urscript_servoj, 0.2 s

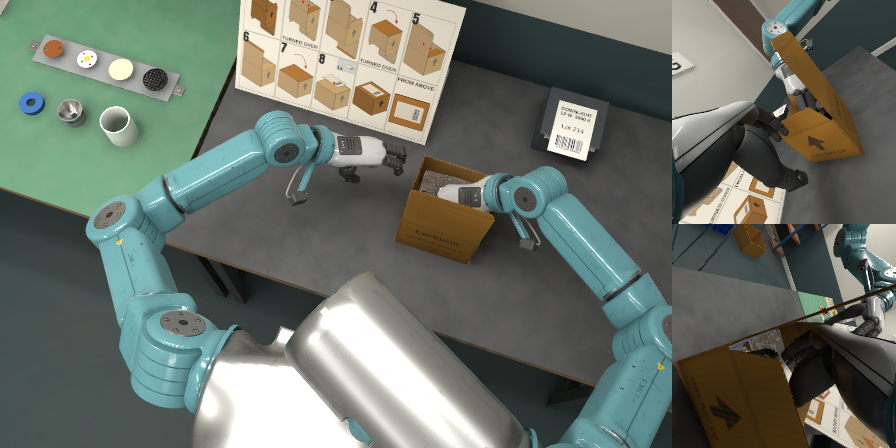R joints 65 29 -74 86 88 -54 -70, 490 -33 928, 32 11 -94, -33 94 0, 38, tips 15 19 124, 21 72 126, 4 72 125. L joints 43 44 -46 106 76 -49 -23, 481 110 982, 14 -27 -95, -44 84 -31, 61, tips 15 -7 124, 21 -83 125, 4 -84 126. Torso joints 369. Base. Camera 10 18 2102, 30 11 -95, 33 -94 0
servoj([1.1286, 0.4983, -1.2998, 1.5082, 1.5439, -0.9417, -1.2181]) # right
rq_move(153) # right
set_thumb([0.015, 0.019, 0.124]) # right
set_index([0.021, 0.072, 0.126]) # right
set_middle([0.004, 0.072, 0.125]) # right
servoj([0.7462, 0.7675, -0.8044, 1.8512, 1.3343, -0.8566, -0.4093]) # left
rq_move(92) # left
set_thumb([0.015, -0.007, 0.124]) # left
set_index([0.021, -0.083, 0.125]) # left
set_middle([0.004, -0.084, 0.126]) # left
set_torso([0.369])
set_base([0.000, 0.000, 0.0000])

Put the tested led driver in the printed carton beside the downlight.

servoj([1.1330, 0.5005, -1.2981, 1.5144, 1.5440, -0.9457, -1.2119]) # right
rq_move(144) # right
set_thumb([0.015, 0.017, 0.124]) # right
set_index([0.021, 0.075, 0.126]) # right
set_middle([0.004, 0.074, 0.126]) # right
servoj([0.7654, 0.7121, -0.8226, 1.7922, 1.3050, -0.8522, -0.4101]) # left
rq_move(107) # left
set_thumb([0.015, -0.012, 0.124]) # left
set_index([0.021, -0.082, 0.125]) # left
set_middle([0.004, -0.083, 0.125]) # left
set_base([0.000, 0.000, 0.0001])
